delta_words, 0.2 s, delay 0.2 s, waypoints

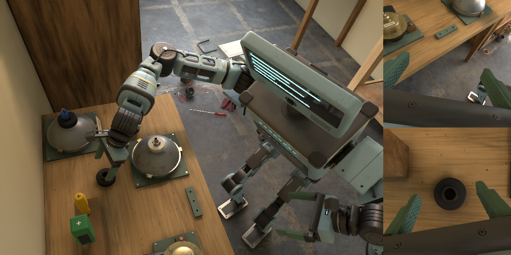R -219 875 510, -40 89 -24, -52 0 85, 85. L 328 745 316, -72 60 35, 47 5 88, 110. Base. Camera 1807, 7 78 62, 100 -9 0

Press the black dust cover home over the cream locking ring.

R left 1 down 10 tipaway 0 L right 0 tipaway 0 B500501500
